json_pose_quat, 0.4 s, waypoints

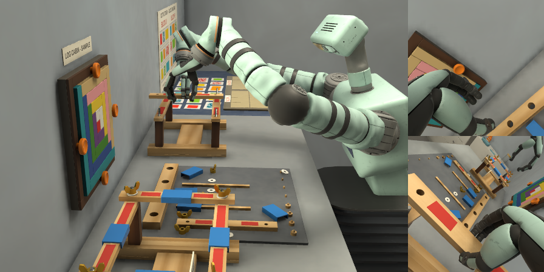R 647 -158 224, 1 1 -100, -4 100 1, 25, tips 12 20 104, 17 57 105, 4 58 105. L 618 180 302, 0 -1 -100, -100 -3 0, 35, tips 13 -16 104, 17 -63 105, 4 -63 105. Base. Camera 469 1400 625, 7 -94 -33, -100 -7 0
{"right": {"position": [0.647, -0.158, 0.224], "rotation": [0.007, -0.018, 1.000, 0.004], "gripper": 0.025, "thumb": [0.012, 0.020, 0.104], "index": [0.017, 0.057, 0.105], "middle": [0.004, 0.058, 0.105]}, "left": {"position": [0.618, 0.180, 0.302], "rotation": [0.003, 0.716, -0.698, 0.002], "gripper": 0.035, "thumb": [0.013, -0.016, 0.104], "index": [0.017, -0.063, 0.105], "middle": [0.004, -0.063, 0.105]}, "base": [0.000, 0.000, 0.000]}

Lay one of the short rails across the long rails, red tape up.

{"right": {"position": [0.640, -0.157, 0.208], "rotation": [0.000, -0.018, 1.000, 0.002], "gripper": 0.010, "thumb": [0.013, 0.037, 0.099], "index": [0.017, 0.047, 0.102], "middle": [0.004, 0.050, 0.103]}, "left": {"position": [0.619, 0.179, 0.302], "rotation": [-0.001, 0.715, -0.699, 0.004], "middle": [0.003, -0.063, 0.105]}}
